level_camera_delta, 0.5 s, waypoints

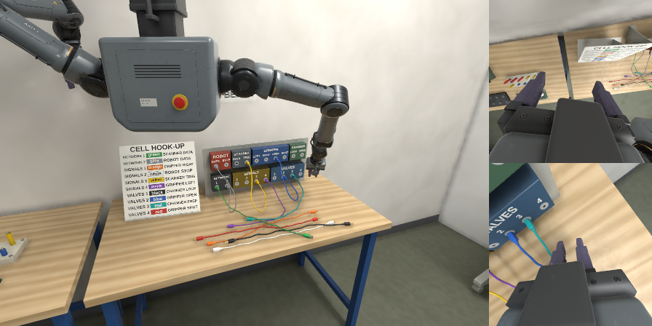R 380 584 1274, 6 85 52, 99 0 -12, 24. L -681 91 1105, 2 99 10, 100 -2 0, 94. Base. Camera 714, 0 38 93, 100 0 0

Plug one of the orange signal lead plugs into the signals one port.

R494509383500566500500 L500500500 B500500500
